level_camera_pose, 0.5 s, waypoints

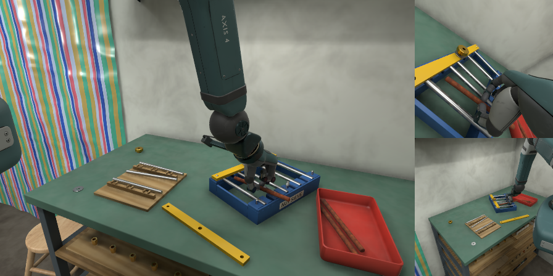R 134 347 545, 6 100 2, 79 -6 61, 0, tips 18 35 106, 20 55 108, 6 45 63. Base. Camera 393, 0 36 93, 100 0 0
R534587386506600502579494561000t500500500i500500500m500500500 B500500500

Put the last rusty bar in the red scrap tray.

R536574385505600502579494561000t501510494i501490494
